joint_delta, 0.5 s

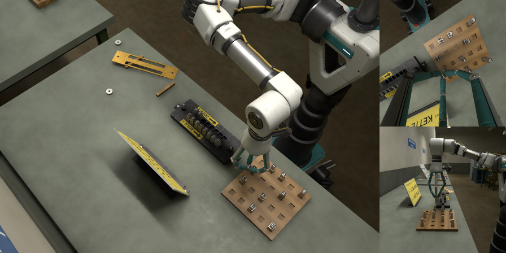R joints 113 12 -94 108 107 -84 55, 477 110 118, 0 0 -100, 77 64 0, 12, tips 0 -12 199, 11 6 199, -11 7 200. Torso joints 307. Base. Camera 878 383 1090, -29 -43 -85, -83 56 0

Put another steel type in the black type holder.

R515696491645503484451488t500507498i492496497m509494496 T499 B500500500
